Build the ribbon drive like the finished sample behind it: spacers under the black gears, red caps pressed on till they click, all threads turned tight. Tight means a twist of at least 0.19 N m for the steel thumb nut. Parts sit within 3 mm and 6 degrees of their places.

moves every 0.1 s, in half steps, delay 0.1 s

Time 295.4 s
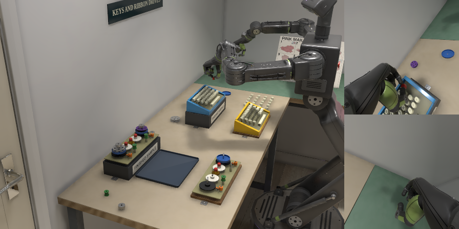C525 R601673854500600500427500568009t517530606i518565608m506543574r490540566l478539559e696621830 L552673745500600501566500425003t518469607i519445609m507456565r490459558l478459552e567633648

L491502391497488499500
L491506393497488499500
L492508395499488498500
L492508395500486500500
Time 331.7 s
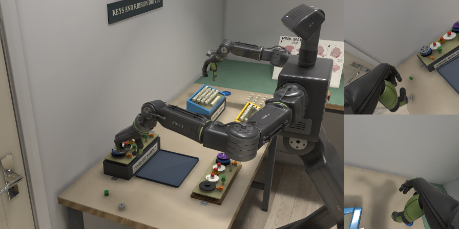C525 R553683782500600499445500583059t516510625i524584626m506584625r490540566l479539560e634637726 L461673540500600500592500460008t517470607i518436608m506457574r490460566l479461560e546628485

R569554560501510502500
R572554556502510499500
R570554553502510499500
R569552549500510500500
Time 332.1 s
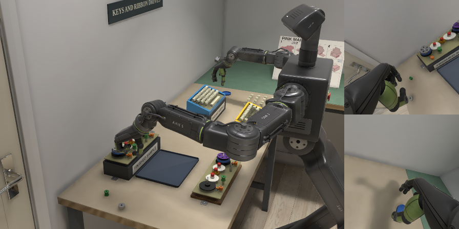C525 R568695795500600500451500587059t516510625i524584626m506584625r490540566l479539560e639640726 L461672540500600500592500460008t517470607i518436608m506457574r490460566l479461560e546628485

R564548542500508500500
R553540532500506500500
R535530522502506499500
R523524512
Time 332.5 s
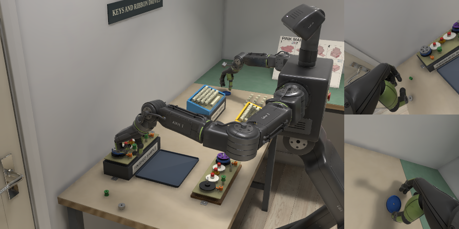C525 R581706804500600500456500590059t516510625i524584626m506584625r490540566l479539560e640643725 L461673540500600500592500460008t517470607i518436608m506457574r490460566l479461560e546628485

R510514504
R504508498
hold
hold
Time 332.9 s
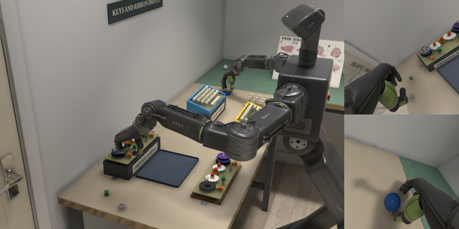C525 R583709805500600500457500590059t516510625i524584626m506584625r490540566l479539560e639645725 L461673540500600500592500460008t517470607i518436608m506457574r490460566l479461560e546628485

R502496499
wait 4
R500496496
hold
R501498497
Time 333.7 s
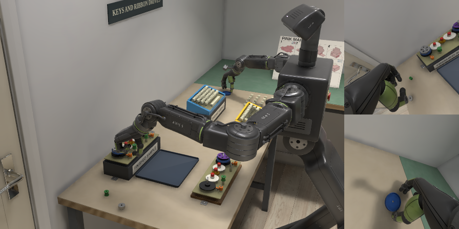C525 R582709805500600500457500590059t516510625i524584626m506584625r490540566l479539560e640645725 L461673540500600500592500460008t517470607i518436608m506457574r490460566l479461560e546628485

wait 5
R497502497499500503500
R491508495
R494512496
R499512498
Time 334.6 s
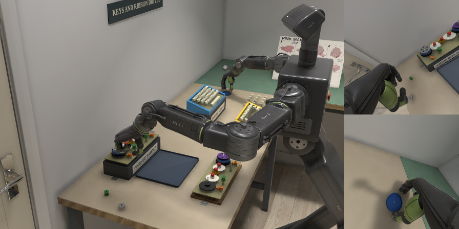C525 R581710804499600500457500590059t516510625i524584626m506584625r490540566l479539560e639646724 L461673540500600500592500460008t517470607i518436608m506457574r490460566l479461560e546628485

R499510498
R499506498
hold
hold
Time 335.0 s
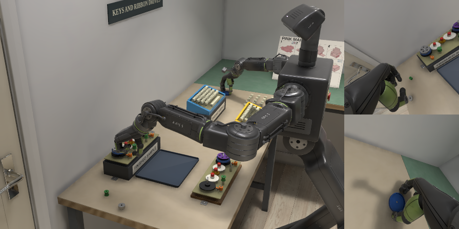C525 R581713804499600500457500590059t516510625i524584626m506584625r490540566l479539560e637647724 L461673540500600500592500460008t517470607i518436608m506457574r490460566l479461560e546628485

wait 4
Rt499504500i500495500m500495500
R504496498
Rt500504500i500495500m500495500
Rt500504500i500495500m500495500
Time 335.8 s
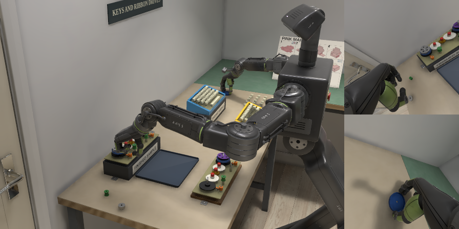C525 R581713804499600500457500590052t515513625i524580626m506580625r490540566l479539560e637647724 L461673540500600500592500460008t517470607i518436608m506457574r490460566l479461560e546628485

Rt500504500i500495500m500495500
Rt500504500i500495500m500495500
Rt500499500i500501500m500495500
Rt500500499i500499500m501500500
Rt501508499i499496499m500498499r500500499l500500499
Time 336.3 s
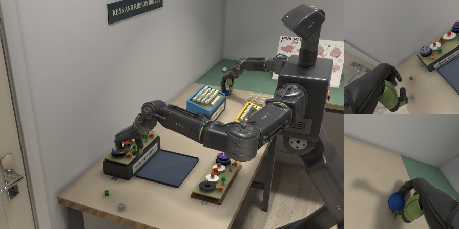C525 R581712804499600500457500590045t515515625i524576626m506574625r490540566l479539560e638647724 L461673540500600500592500460008t517470607i518436608m506457574r490460566l479461560e546628485

Rr500500497l500500498
Ri500495499m500497499l501500497
Rt500506500i500496500m500497500r500500497
Rt500506499m500496499r500501498l501501498
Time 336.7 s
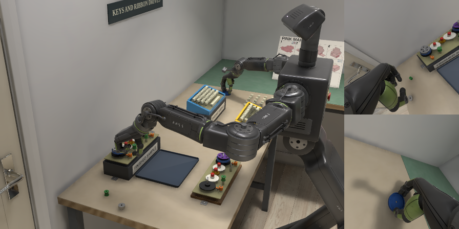C525 R581712804499600500457500590038t515520624i523572625m506573625r490540564l479539558e638647724 L461673540500600500592500460008t517470607i518436608m506457574r490460566l479461560e546628485

Rt500507499i500497500r500501498l500501498
Rt501508499m500495499r500501498
R501496497t501509498i500496499r500501498l500500498
R501488497t501511498m500494498r500501498
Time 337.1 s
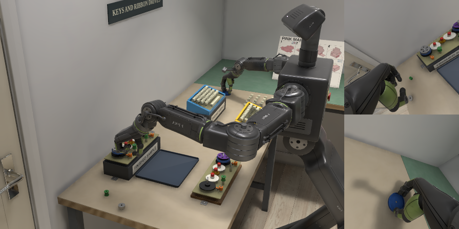C525 R581712804499600500457500590037t515520624i524571625m506573625r490541561l479540556e638647724 L461673540500600500592500460008t517470607i518436608m506457574r490460566l479461560e546628485

R495476493t501512498i499495499r500501498l500501498
R483466486500498500500t501513498m500493498
R469460474500496500500t501512498m500494498r499500498l500501498e505476507
R457452466500494500500r499501498e502478506
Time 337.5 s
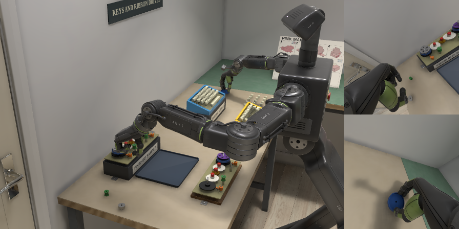C525 R578707802499600500456500590036t515521624i524571625m506573625r490542559l478541553e639645724 L461673540500600500592500460008t517470607i518436608m506457574r490460566l479461560e546628485

R448446459500494500500r500501498l500501498e499484503
R440440452500494500500r500501498
R438436446500494500500t501512497m500493498
R436434441500492500500t501515497i499493499m500492498
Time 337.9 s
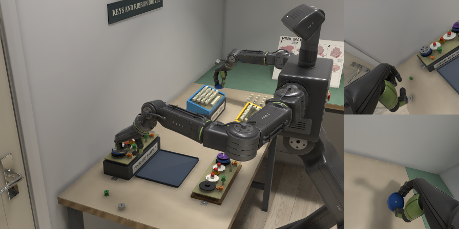C525 R566696793500600500452500588036t515521624i524571625m506573625r490543556l478542551e639641725 L461673540500600500592500460008t517470607i518436608m506457574r490460566l479461560e546628485

R438434437500492500500t502517496i499492498m499491497
R440434436500492500500t502518496
R441436434498492501500
R443436433498492501500
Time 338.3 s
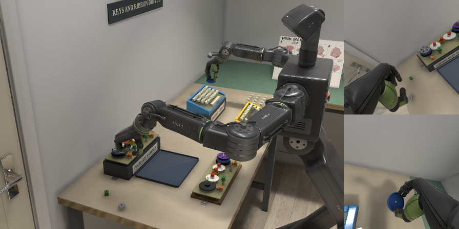C525 R553682780500600500447499585036t515521624i523571625m506572625r490543556l478542551e636638726 L461673540500600500592500460008t517470607i518436608m506457574r490460566l479461560e546628485

R448444435500492500500
R454456439500492500500e471486499
R452468433500492500500
R450478423500492500500
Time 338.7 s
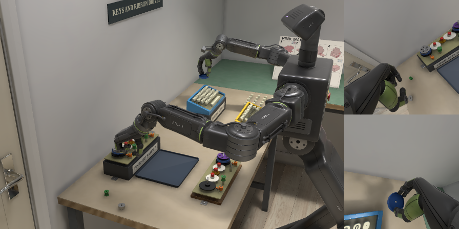C525 R541672766499600500442500582036t515521624i524571625m505572625r490543556l478542551e630636726 L461673540500600500592500460008t517470607i518436608m506457574r490460566l479461560e546628485

R448486413498490501500
R448488409500490500500
R451490406500490500500
R457492403500488500500e461500490
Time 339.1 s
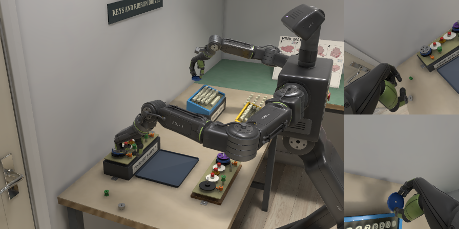C525 R530669747500600500437499577036t515521624i524571625m505572625r490543556l478542551e622636724 L461673540500600500592500460008t517470607i518436608m506457574r490460566l479461560e546628485

R460492402498488501500e459496489
R464492400498490501500
R469492398500490500500
R473494396500488500500
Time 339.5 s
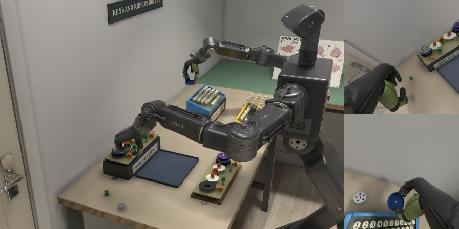C525 R521667725499600500431499572036t515521624i524571625m505572625r490543556l478542551e614636722 L461673539500600500592500460008t517470607i518436608m506457574r490460566l479461560e546628485

R476496397500488500500
R482498397499490498500
R488502394497490499500e456502478
R490506395498488501500e458502477
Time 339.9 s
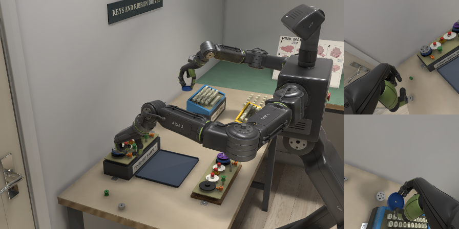C525 R516667702500600500425500566036t515521624i524571625m505572625r490543556l478542551e604638718 L461673539500600500592500460008t517470607i518436608m506457574r490460566l479461560e546628485

R497508395500488500500e459504476
R501510395500488500500
R507508393500488500500
R512512395498488501500
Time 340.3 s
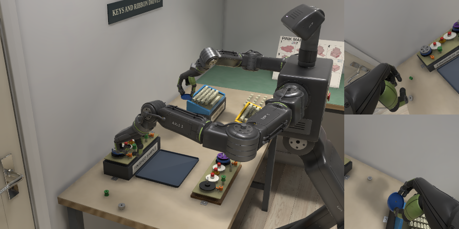C525 R515669679500600500419500559036t515521624i524571625m505572625r490543556l478542551e595639712 L461673539500600500592500460008t517470607i518436608m506457574r490460566l479461560e546628485

R516512395498488501500
R521512397500488500500
R526512398500488500500
R531512400500488500500e460508456
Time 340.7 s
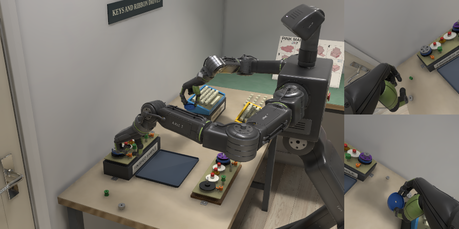C525 R519672656499600500414499552036t515521624i524571625m505572625r490543556l478542551e586642704 L461673539500600500592500460008t517470607i518436608m506457574r490460566l479461560e546628485

R536512402499488498500e462494462
R541512402499486498500e460470463
R548514403498486501500e460450463
R552514408498486501500e460440458
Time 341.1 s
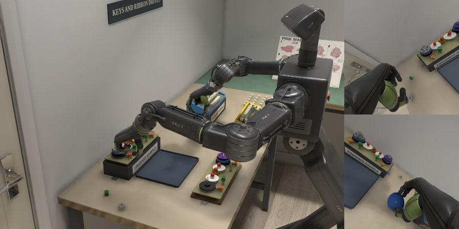C525 R527676634500600500410500543036t515521624i524571625m505572625r490543556l478542551e578640695 L461673539500600500592500460008t517470607i518436608m506457574r490460566l479461560e546628485

R557516410499486498500e459442446
R563518412499486498500e461458438
R564520421500488500500e465496434
R567522428500488500500e472530438
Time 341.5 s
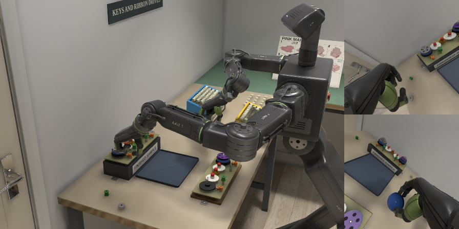C525 R539680615499600500406499534036t515521624i524571625m505572625r490543556l478542551e569629684 L461673539500600500592500460008t517470607i518436608m506457574r490460566l479461560e546628485

R561516439498488501500
R552520454499490498500
R541516468499492498500
R526514480
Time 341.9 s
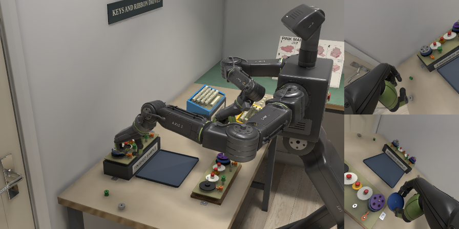C525 R551684602500600500403500526036t515521624i524571625m505572625r490543556l478542551e565634672 L461673539500600500592500460008t517470607i518436608m506457574r490460566l479461560e546628485

R513510490
hold
hold
hold
hold
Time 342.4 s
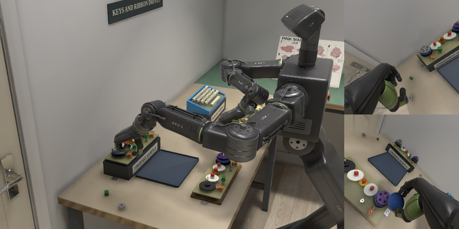C525 R553686600500600500403500525036t515521624i524571625m505572625r490543556l478542551e564637669 L461673539500600500592500460008t517470607i518436608m506457574r490460566l479461560e546628485

R503498503
R504500505
hold
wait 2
R503498501501500502500 B500502500
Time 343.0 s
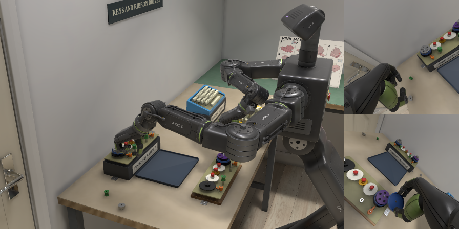C525 R553686601500600500403500525036t515521624i524571625m505572625r490543556l478542551e564637670 L461673539500600500592500460008t517470607i518436608m506457574r490460566l479461560e546628485

B500509500
B500519500
B501529500
B501538500
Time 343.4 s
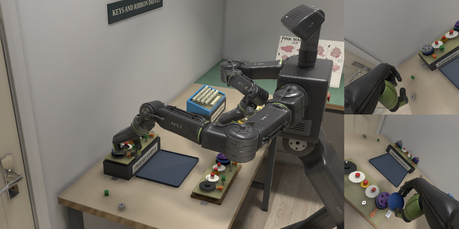C525 R552686597499600500403499525036t515521624i524571625m505572625r490543556l478542551e562637666 L459672536499600500591500460008t517470607i518436608m506457574r490460566l479461560e544628481

B501545500
B501549500
B501552500
B501552499
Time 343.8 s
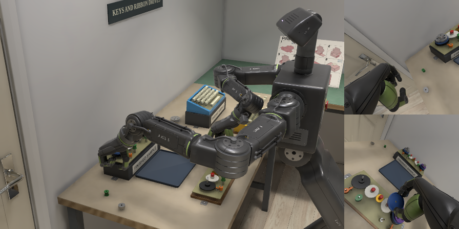C525 R543687578499600500403499525036t515521624i524571625m505572625r490543556l478542551e554637649 L450673516500600500592500460008t517470607i518436608m506457574r490460566l479461560e536628465

B501550499
B501546500
B500541500
B500535500
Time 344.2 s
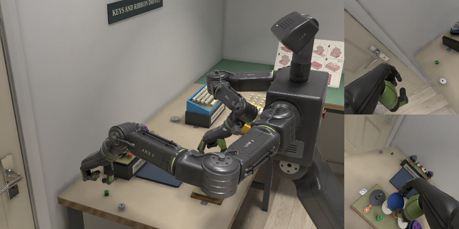C525 R534687558499600500403499525036t515521624i524571625m505572625r490543556l478542551e545637630 L441673497500600500592500460008t517470607i518436608m506457574r490460566l479461560e527628445

B500526500
B501516500
hold
hold
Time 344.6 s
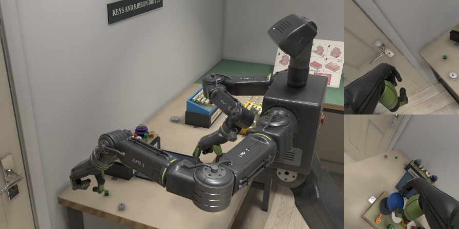C525 R529686549499600500403499525036t515521624i524571625m505572625r490543556l478542551e540637619 L437673488500600501591501460008t517470607i518436608m506457574r490460566l479461560e522628434

hold
hold
R501498493
hold
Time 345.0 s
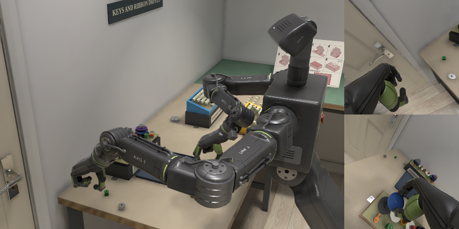C525 R530686551499600500403499525036t515521624i524571625m505572625r490543556l478542551e540637619 L437672489499600500591500459008t517470607i518436608m506457574r490460566l479461560e521628434

hold
hold
hold
hold
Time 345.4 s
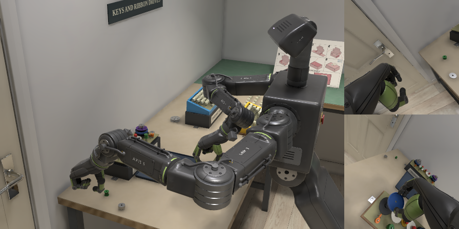C525 R530686550499600500403499525036t515521624i524571625m505572625r490543556l478542551e540637619 L437673489500600500591500460008t517470607i518436608m506457574r490460566l479461560e522628434

R501508497
R499518494
R500520496
R502516499e504526498
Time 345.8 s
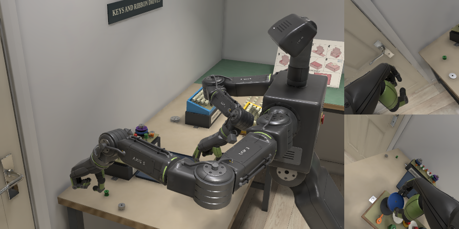C525 R529689549500600500403500525036t515521624i524571625m505572625r490543556l478542551e540638618 L437673489500600500591500460008t517470607i518436608m506457574r490460566l479461560e522628434

R503510501e505530502
R503506503e504524500
Re502512499
hold
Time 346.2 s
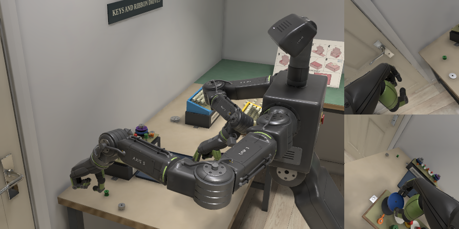C525 R529692549500600500403500525036t515521624i524571625m505572625r490543556l478542551e541643618 L437673489500600500591500460008t517470607i518436608m506457574r490460566l479461560e522628434

hold
hold
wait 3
R503500503494500501500
R507504506490500502500
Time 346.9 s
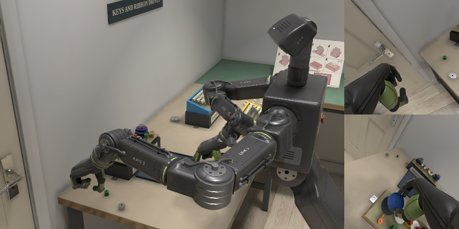C525 R529692549499600500403500525036t515521624i524571625m505572625r490543556l478542551e541643618 L437673489500600500591500460008t517470607i518436608m506457574r490460566l479461560e522628434

R507506506
R503504503
R501504502
R502504499
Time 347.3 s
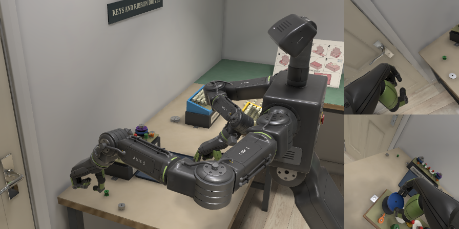C525 R530693550499600496403500525036t515521624i524571625m505572625r490543556l478542551e542645621 L437673489500600500591500460008t517470607i518436608m506457574r490460566l479461560e522628434

R503504501
R503504501
R503504501
R503502501
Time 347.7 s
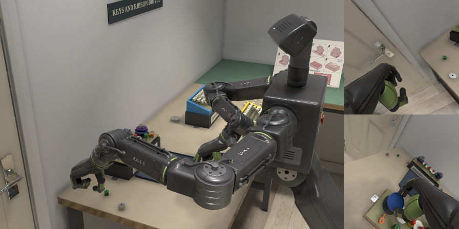C525 R530694550499600496403500525036t515521624i524571625m505572625r490543556l478542551e543646621 L437673489500600500591500460008t517470607i518436608m506457574r490460566l479461560e522628434

hold
R503500501
hold
hold
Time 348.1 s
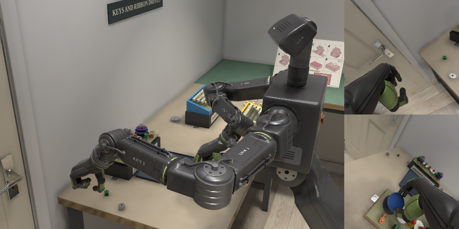C525 R530695550499600496403500525036t515521624i524571625m505572625r490543556l478542551e543646621 L437673489500600500591500460008t517470607i518436608m506457574r490460566l479461560e522628434

R503502501
R503506501
R503508501
R503508501
